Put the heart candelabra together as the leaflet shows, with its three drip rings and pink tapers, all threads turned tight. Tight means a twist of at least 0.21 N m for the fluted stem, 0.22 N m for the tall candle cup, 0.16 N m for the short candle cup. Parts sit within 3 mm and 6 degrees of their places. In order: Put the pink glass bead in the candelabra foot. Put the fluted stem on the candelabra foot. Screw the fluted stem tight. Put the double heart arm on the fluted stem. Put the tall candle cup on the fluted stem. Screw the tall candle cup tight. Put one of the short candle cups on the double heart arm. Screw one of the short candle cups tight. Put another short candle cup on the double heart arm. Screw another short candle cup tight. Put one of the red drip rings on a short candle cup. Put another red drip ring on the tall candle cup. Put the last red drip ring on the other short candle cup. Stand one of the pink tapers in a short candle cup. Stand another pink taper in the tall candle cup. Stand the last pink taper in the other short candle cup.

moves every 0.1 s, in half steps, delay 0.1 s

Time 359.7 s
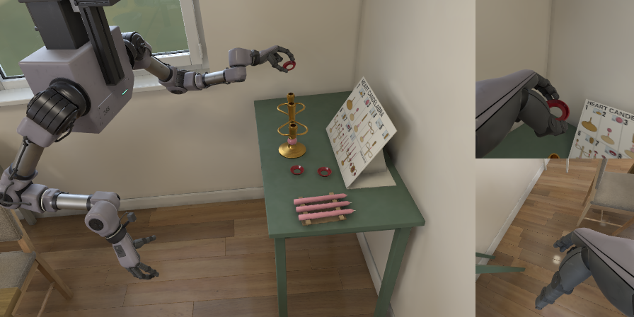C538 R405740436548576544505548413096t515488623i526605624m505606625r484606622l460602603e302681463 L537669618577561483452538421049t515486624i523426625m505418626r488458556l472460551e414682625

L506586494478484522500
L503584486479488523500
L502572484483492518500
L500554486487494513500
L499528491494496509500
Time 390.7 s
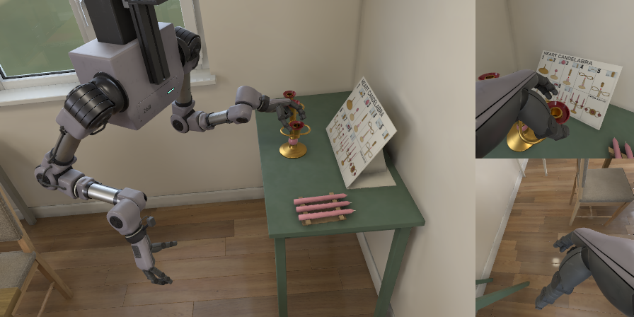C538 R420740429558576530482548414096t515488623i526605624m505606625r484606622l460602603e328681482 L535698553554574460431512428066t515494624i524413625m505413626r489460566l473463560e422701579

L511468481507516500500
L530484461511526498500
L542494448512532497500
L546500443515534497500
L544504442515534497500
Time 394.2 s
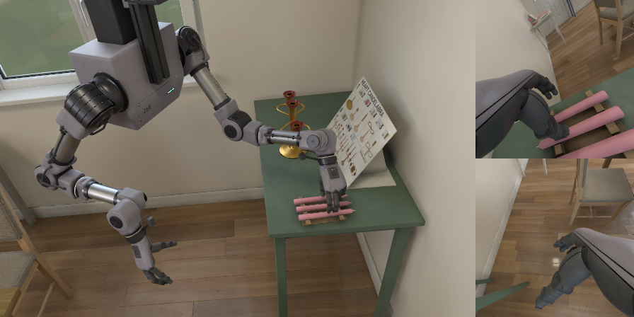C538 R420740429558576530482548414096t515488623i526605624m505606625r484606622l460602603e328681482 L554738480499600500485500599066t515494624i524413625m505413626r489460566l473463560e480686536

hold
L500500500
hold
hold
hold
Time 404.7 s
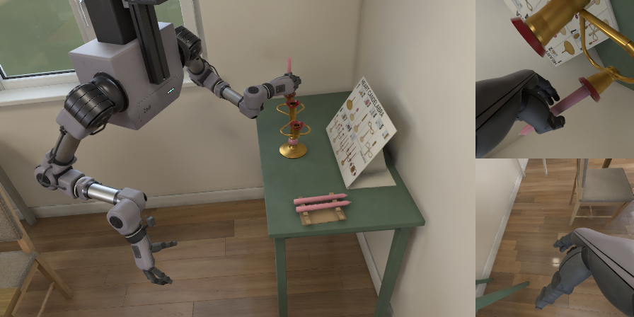C538 R420740429558576530482548414096t515488623i526605624m505606625r484606622l460602603e328681482 L537684613532501595405500532032t514476624i523430625m505430625r489460566l473462559e441676630

L499498496
L495494484
L492492469
L494490454498502501500
L503490443493502504500
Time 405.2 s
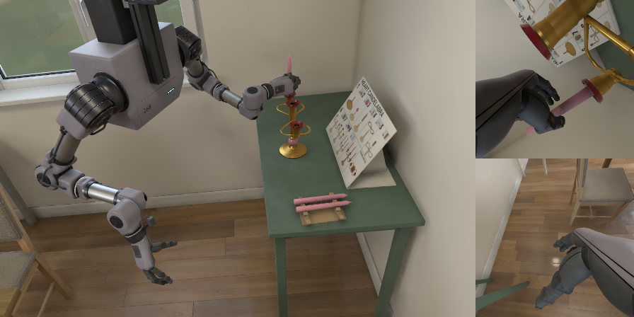C538 R420740430558576530482548414096t515488623i526605624m505606625r484606622l460602603e328681482 L536683610532501595405500532032t514476624i523430625m505430625r489460566l473462559e439680626

L529496442488506510500
L553502443482510517500
L569510445477514520500
L571516441476516521500
L563524439476516521500
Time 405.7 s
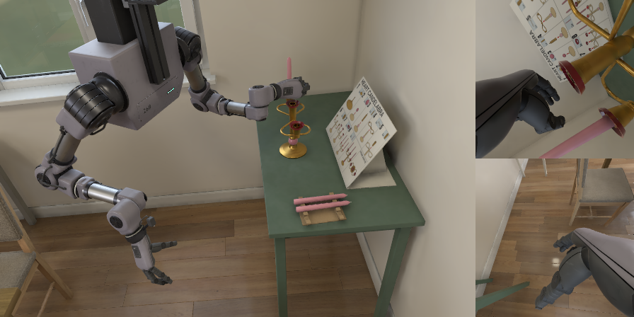C538 R420740429558576530482548414096t515488623i526605624m505606625r484606622l460602603e328681482 L546683595537517591408494539032t514476624i523430625m505430625r489460566l473462559e444695605

L556532436477518523500
L550538434475518524500
L541542432477516523500
L534544427477516523500
L529546424476516525500
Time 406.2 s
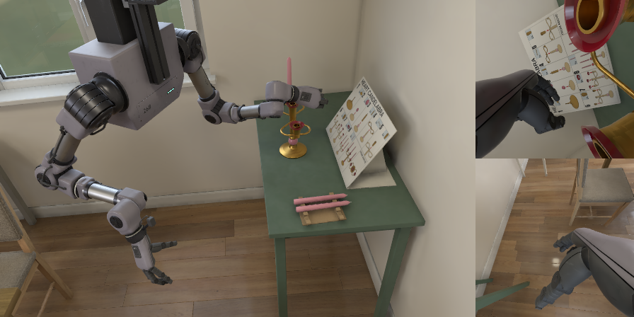C538 R420740429558576530482548414096t515488623i526605624m505606625r484606622l460602603e328681482 L561693577544544579417486554032t515476624i523430625m505430625r489460566l473462559e456699586

L523548422478516524500
L518550419478518524500
L511550416476518525500
L509548415477518527500
L504546416479518526500
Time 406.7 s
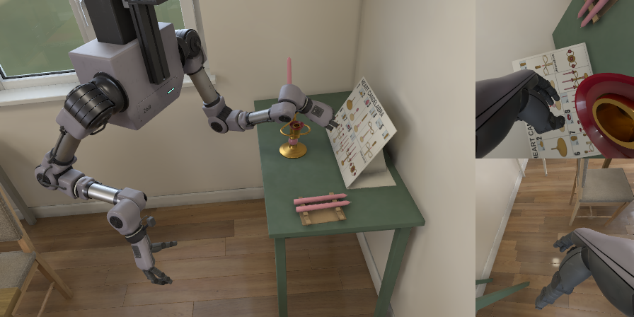C538 R420740429558576530482548414096t515488623i526605624m505606625r484606622l460602603e328681482 L567707555541568560430481569032t515476624i523430625m505430625r489460566l473462559e463700570

L500544413480520525500
L494544415480520525500
L492542419480520525500
L490540420482520524500
L486540418483522525500
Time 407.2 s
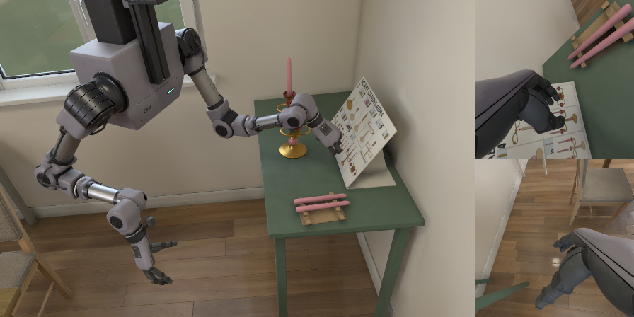C538 R420740429558576530482548414096t515488623i526605624m505606625r484606622l460602603e328681482 L566720531532586539449481584032t515476624i523430625m505430625r489460566l473462559e469697558

L482542414482524527500
L478540416480522525500
L476538420479522523500
L474538421479522523500
L471534423479522523500
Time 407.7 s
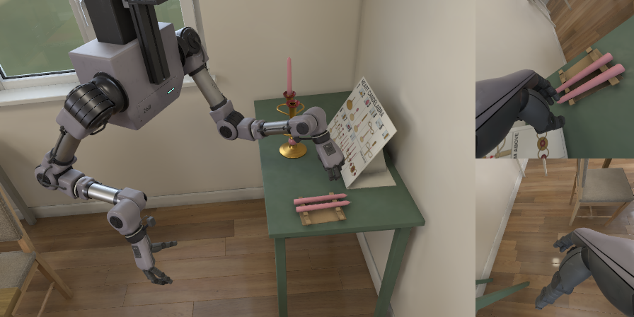C538 R420740429558576530482548414096t515488623i526605624m505606625r484606622l460602603e328681482 L561731508517597519471486595032t515476624i523430625m505430625r489460566l473462559e474693549

L470530426478522522500
L474524438481518518500
L479516457487512513500
L487508477493506507500
hold
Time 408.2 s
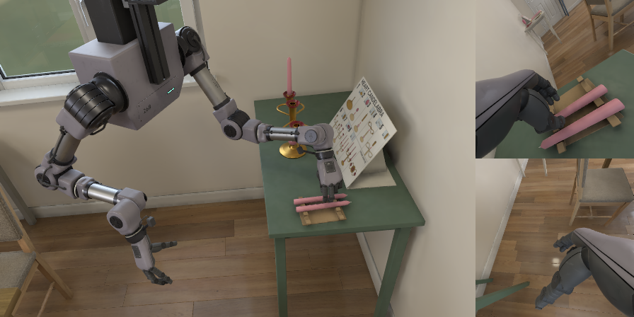C538 R420740429558576530482548414096t515488623i526605624m505606625r484606622l460602603e328681482 L553739490501600501490499599032t515476624i523430625m505430625r489460566l473462559e479689543

hold
L500500500
L500502500t500499500i500502500m500502500
L500516500t501497500
L501530502t501491498i500504499m500504499r500500498l500500499
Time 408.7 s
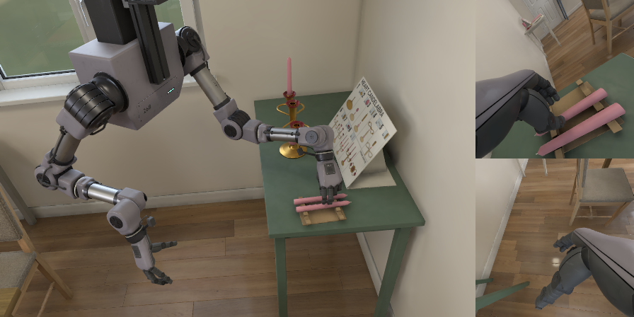C538 R420740429558576530482548414096t515488623i526605624m505606625r484606622l460602603e328681482 L553739489500600500490500600031t515476624i523430625m505430625r489460566l473462559e479689543

L500538500t500499500i500501500m500501500r500501500l500500501
L500542500r500500501l500500501
L500538500r500500501
L500528500500500500500
L500514500l500500499
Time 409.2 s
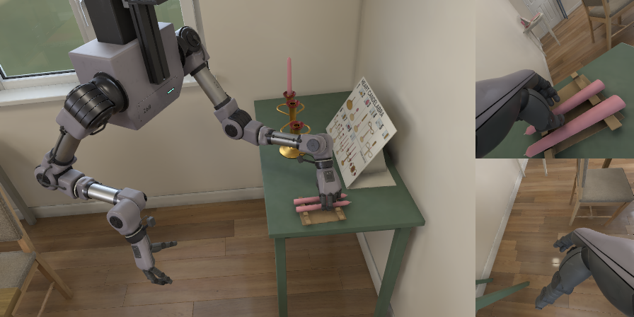C538 R420740429558576530482548414096t515488623i526605624m505606625r484606622l460602603e328681482 L553749489500600500490500600027t515474624i522432625m505433625r489460566l473462560e480689543

hold
hold
Lt500499500i500502500m500502500
Lt500496500i500505500m500505500
hold
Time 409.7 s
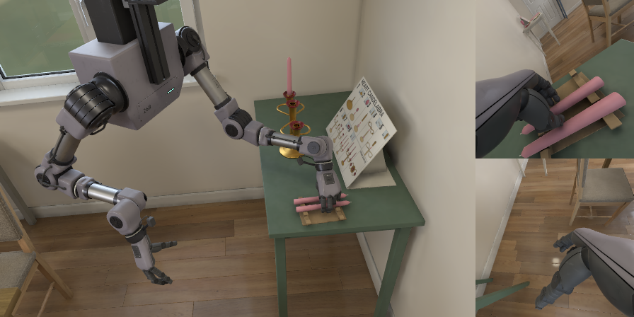C538 R420740429558576530482548414096t515488623i526605624m505606625r484606622l460602603e328681482 L553751489500600500490500600026t515474624i522433625m505433625r489460566l473462559e480689542

Lt500496500i500505500m500505500
Lt500496500i500505500m500505500
Lt500496500i500505500m500505500
Lt501498499i500502499m500502499
Lt501490497i500504498m500504498r500500498l500500499
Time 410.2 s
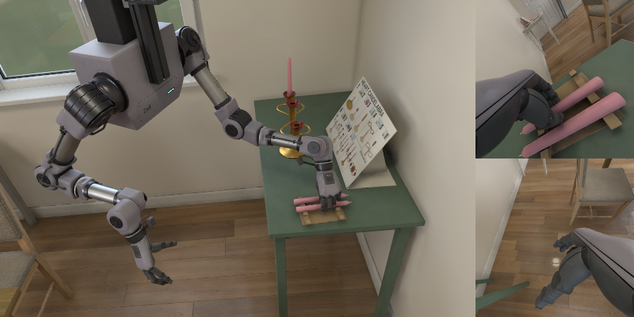C538 R420740429558576530482548414096t515488623i526605624m505606625r484606622l460602603e328681482 L553751489500600500490500600016t515470625i522439626m505439626r489460566l473462559e480689542

Lt502482494i499507497m500507496r500500497l500500497
Lt502480493i499509497m500508496r500500497
L500496500i499510497m500509496r500500497l500500498
L501482502r500500497l500500498
L502464503t502482494r500500497l500500498
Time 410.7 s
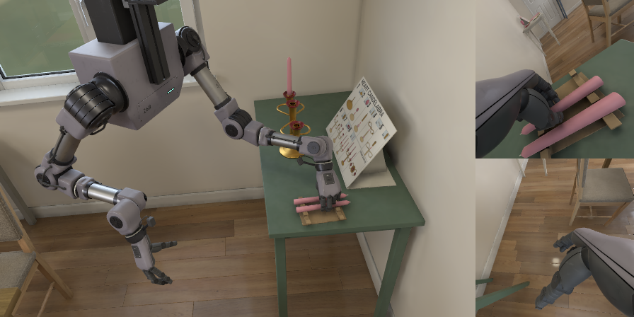C538 R420740429558576530482548414096t515488623i526605624m505606625r484606622l460602603e328681482 L553750489500600500490500600014t515468624i522439625m505440625r489460562l473462556e480689542

L507444510500496493500r500500497l500500498
L510434519501492487500
L513430534501488480500r500499497l500499498
L519430550502484474500
L522434562505482471500
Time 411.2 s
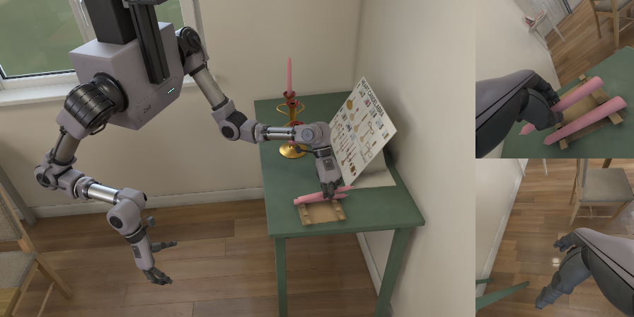C538 R420740429558576531482548414096t515488623i526605624m505606625r484606622l460602603e328681482 L555736493510600501485501599014t515468624i522440625m505440625r488460558l473462554e475692546

L525436570506480470500r500499499l500499498
L528440575506478470500
L529442579509478470500
L528444582509478470500
L525446582510478472500
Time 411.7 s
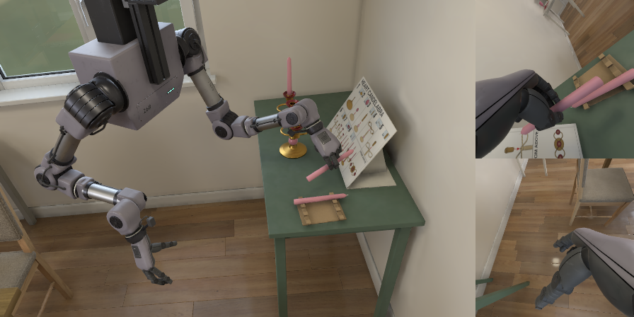C538 R420740429558575531482548414096t515488623i526605624m505606625r484606622l460602603e328681482 L562718513536593511467502594014t515468624i522440625m505440625r488458556l472461551e468697556

L523444586513478470500
L520442585516480470500
L515442584517480472500
L511442582517480472500
L505438580517482472500
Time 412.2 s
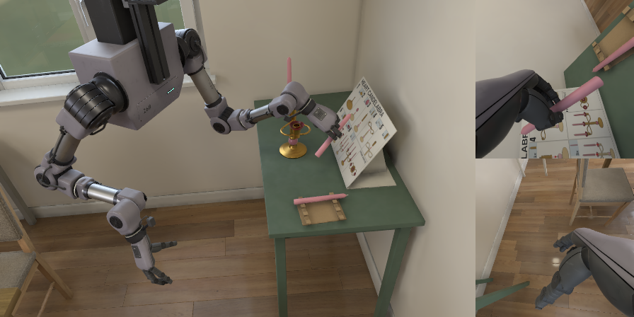C538 R420740429558575531482548414096t515488623i526605624m505606625r484606622l460602603e328681482 L569702536555578530450502586014t515468624i522440625m505440625r488458556l472461551e465699569

L498436580520482472500
L491438578521482474500
L485436575523482473500
L475438571523482473500
L468442567522482476500
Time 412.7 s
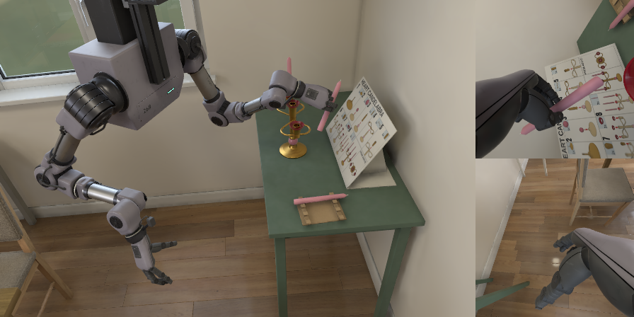C538 R420740429558575531482548414096t515488623i526605624m505606625r484606622l460602603e328681482 L568684558565555552437502577014t515468624i522440625m505440625r488458556l472461551e462699583

L458446564522480476500
L450452559522480476500
L442460553523482477500
L434470549526484478500
L427484539526488478500
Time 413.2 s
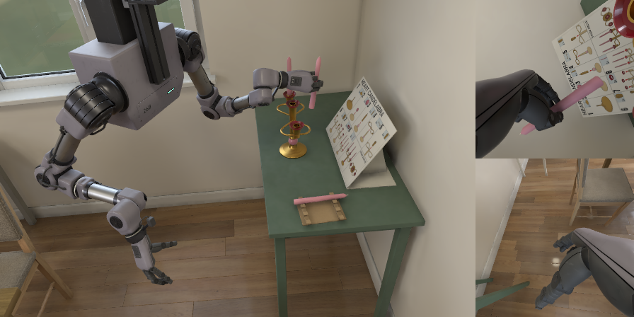C538 R420740429558575531482548414096t515488623i526605624m505606625r484606622l460602603e328681482 L555669576564528572425503566014t515468624i522440625m505440625r488458556l472461551e452697596

L425498528526494481500
L432508516523498485500
L448512508519502490500
L475508502511502495500
L493504500
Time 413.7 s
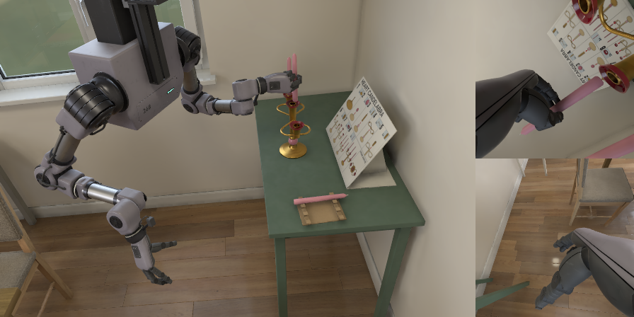C538 R420740429558576531482548414096t515488623i526605624m505606625r484606622l460602603e328681482 L537667582563501578422501563014t515468624i522440625m505440625r488458556l472461551e430693606

hold
hold
L499510503501498502500
L499518506501498504500
L499514503
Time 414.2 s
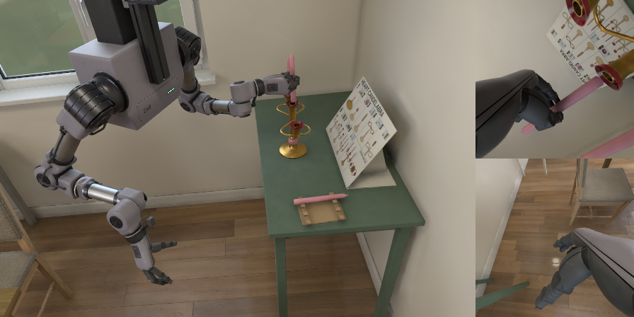C538 R420740429558576530482548414096t515488623i526605624m505606625r484606622l460602603e328681482 L536668582563500578422500563014t515468624i522440625m505440625r488458556l472461551e429693606

hold
hold
L500500500
hold
L500504500
L499506498
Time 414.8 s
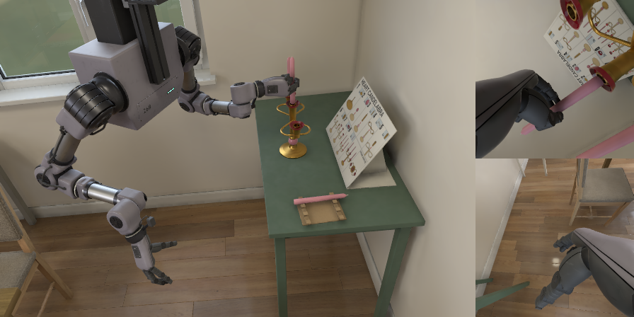C538 R420740429558576530482548414096t515488623i526605624m505606625r484606622l460602603e328681482 L536670583563501578422498563014t515468624i522440625m505440625r488458556l472461551e428693606

L499508498
L499510498
L500512500t501482494r500499500l500499500
L500512500
L500512500
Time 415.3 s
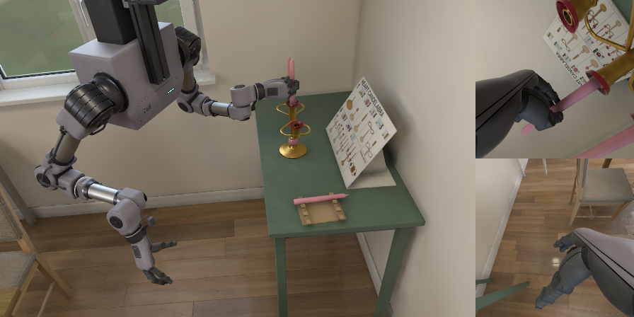C538 R420740429558576530482548414096t515488623i526605624m505606625r484606622l460602603e328681482 L536673582563501578422498563014t515468624i522440625m505440625r488457556l472460551e427693606

L500512500
L500512500
L500512500
L500510500
L500512500
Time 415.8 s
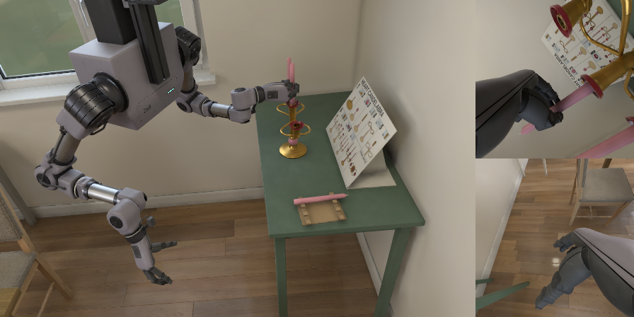C538 R420740429558576530482548414096t515488623i526605624m505606625r484606622l460602603e328681482 L536676582563500578422498563014t515468624i522440625m505440625r488457556l472460551e425693606

hold
L500504500
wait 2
Lt501491497i500505498m500505498
Lt501500500i500500501m500501500
Lt500501500i500499500m500499500
hold
Lt500500499i500499500m500499500
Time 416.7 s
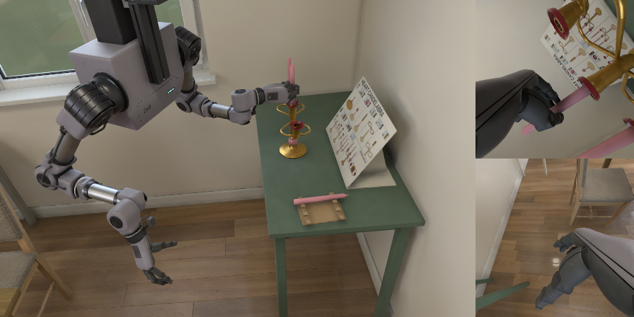C538 R420740429558576530482548414096t515488623i526605624m505606625r484606622l460602603e328681482 L536678582563501578422498563017t515470624i522438626m505439625r488457556l472460551e425692606

Lt500501500i500499500m500499500
Lt500504500i501495500m500495500
Lt500507501i501492500m500492500r500502504l500501504
Lr500503506l501503505
Lt500503501r500503507l501502506
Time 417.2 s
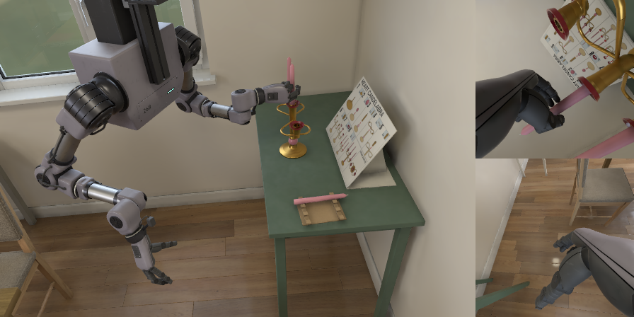C538 R420740429558576530482548414096t515488623i526605624m505606625r484606622l460602603e328681482 L536678582563501578422498563029t514475624i522432626m505432625r488458558l472461553e425692606

Lt501500500r500501506l500501504
Ll500500503
Ll500500502
hold
hold
L499500498
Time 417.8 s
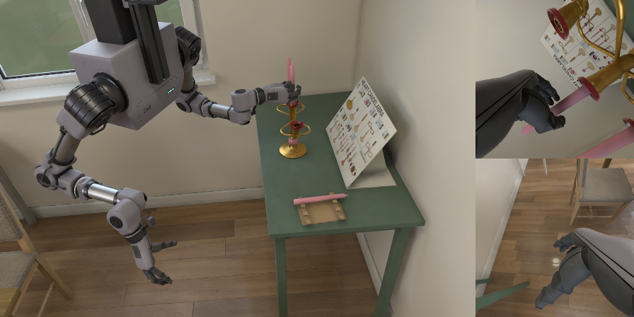C538 R420740429558576530482548414096t515488623i526605624m505606625r484606622l460602603e328681482 L536678582563501578422498563032t515476624i523430626m505430626r489460565l473462559e425692606

L496498493
L486494483
L480492470498502501500
L477492455497504502500
L492504448493506507500
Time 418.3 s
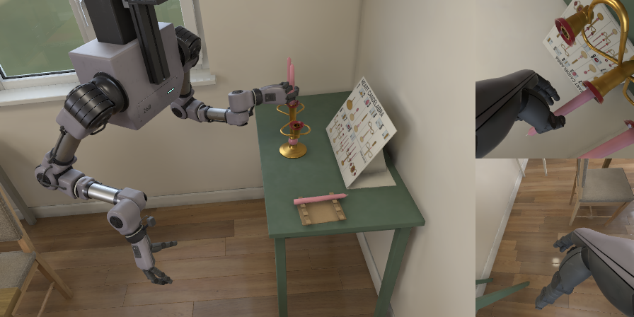C538 R420740429558576530482548414096t515488623i526605624m505606625r484606622l460602603e328681482 L533676578563502577423498563032t515476624i523430626m505430626r489460565l473462559e420695598

L519520445486508512500
L544532442481514515500
L557538441478518517500
L559540437476520518500
L559540433479522519500
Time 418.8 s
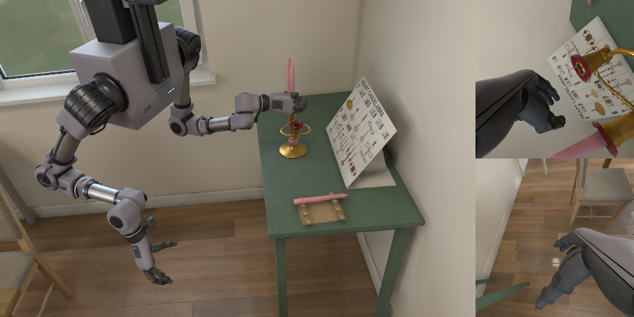C538 R420740429558576530482548414096t515488623i526605624m505606625r484606622l460602603e328681482 L541684562570521568430500572032t515476624i523430626m505430626r489460565l473462559e421701573

L558540428480522520500
L555540430484522523500
L551542433486522526500
L551542435487520528500
L544542440490518528500
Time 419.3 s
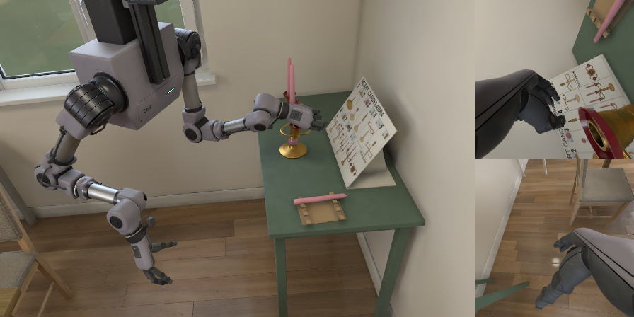C538 R420740429558576530482548414096t515488623i526605624m505606625r484606622l460602603e328681482 L557696542574545549446499584032t515476624i523430626m505430626r489460565l473462559e437703562

L536544445492516532500
L526544449492514532500
L517546450492514532500
L506552448492514532500
L497558445490514533500
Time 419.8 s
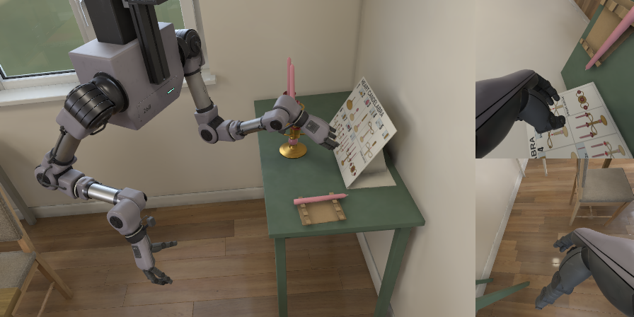C538 R420740429558576530482548414096t515488623i526605624m505606625r484606622l460602603e328681482 L565710527564568535459492591032t515476624i523430626m505430626r489460565l473462559e454701556

L490562444490516533500
L482562444489518531500
L476560446487518530500
L469558446487518530500
L465556447487518530500
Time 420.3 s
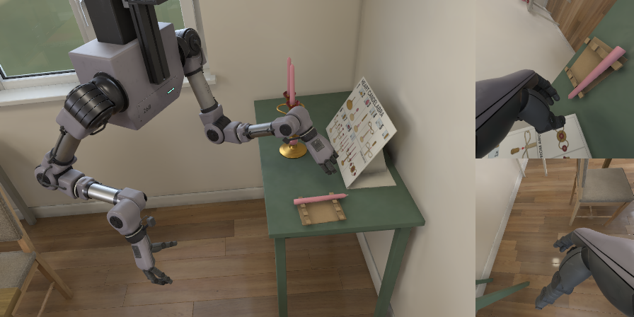C538 R420740429558576530482548414096t515488623i526605624m505606625r484606622l460602603e328681482 L560726512546587519476492597032t515476624i523430626m505430626r489460565l473462559e460699552

L462554446485520529500
L462546453486518526500
L470534465489512519500
L480522477492508513500
hold
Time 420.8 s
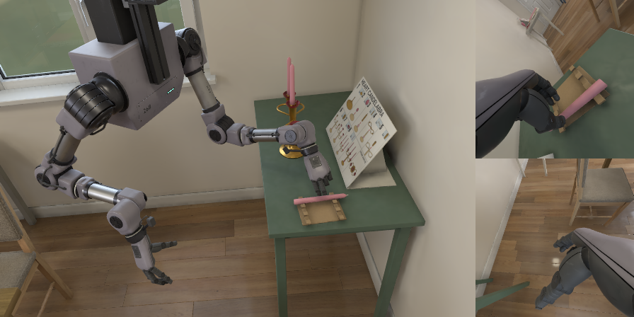C538 R420740429558576530482548414096t515488623i526605624m505606625r484606622l460602603e328681482 L550739499527596503491499600032t515476624i523430626m505430626r489460565l473462559e463698550

hold
hold
hold
L503514501
L506530501
L507538500500498500500
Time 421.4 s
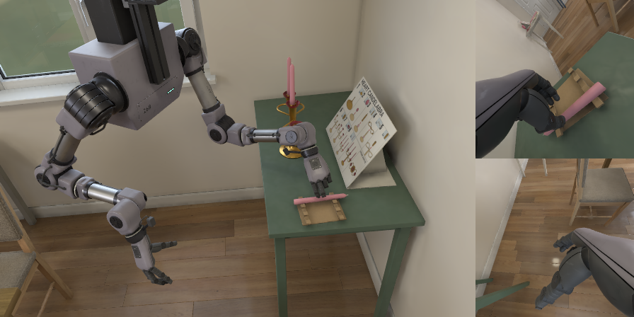C538 R420740429558576530482548414096t515488623i526605624m505606625r484606622l460602603e328681482 L550741498526597502492500600032t515476624i523430626m505430626r489460565l473462559e464698550

L507540500
L506536501
L503526501
L502514499
L502504499
